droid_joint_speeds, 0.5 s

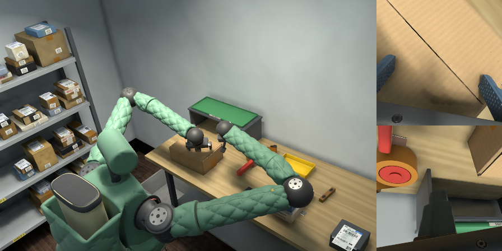R joints 110 52 -96 126 -104 68 50, 713 -131 179, 54 24 -81, -46 89 -4, 0. L joints 111 28 -101 126 77 -102 131, 638 40 120, 47 35 -81, 59 -81 0, 110. Torso joints 464. Base. Camera -503 -1059 1305, 59 60 -54, 65 -75 -12

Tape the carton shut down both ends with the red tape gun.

[-0.05, 0.10, -0.11, 0.16, -0.58, 0.21, 0.79, 0.50, 0.00, 0.00, 0.00, 0.00, 0.00, 0.00, 0.00, 0.00, -0.001, 0.000, 0.000, 0.000]
